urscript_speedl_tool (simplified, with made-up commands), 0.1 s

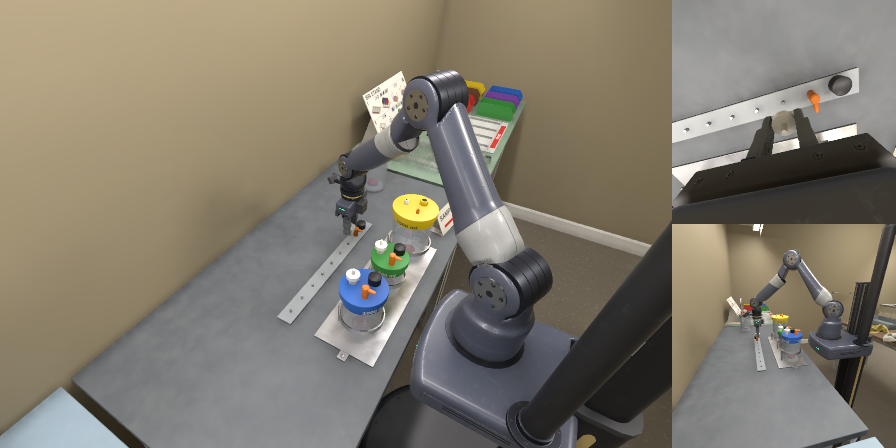R 56 707 854, 0 100 0, 51 0 86, 30. Base. Camera 1636, 1 63 78, 100 -2 0

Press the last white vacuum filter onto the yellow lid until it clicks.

speedl(in_tool([-0.095, 0.032, -0.243, 0.00, 0.00, 0.00]), a=5)
rq_move(208)
set_base([0.000, 0.000, 0.00])
